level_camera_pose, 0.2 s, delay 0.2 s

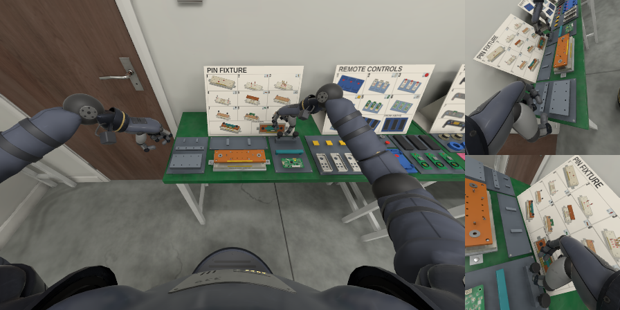R 212 461 500, 0 100 0, -72 0 70, 36, tips 15 21 125, 23 72 125, 6 72 125, -10 40 66, -22 39 60. L -262 423 367, 1 100 0, -81 1 -58, 11, tips 18 -28 106, 17 -66 108, 7 -43 74, -10 -40 66, -21 -39 59. Base. Head 0 52. Camera 1347, 0 79 62, 100 0 0
R553615375500600500428500570036t500500500i500500500m500500500r500500500l500500500 L434606342501600500419501442011t500500500i500500500m500500500r500500500l500500500 B500500500 E500500

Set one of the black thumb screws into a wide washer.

R553617375500600500428500570036l501501499 L435606342500600500419501442012 E499500
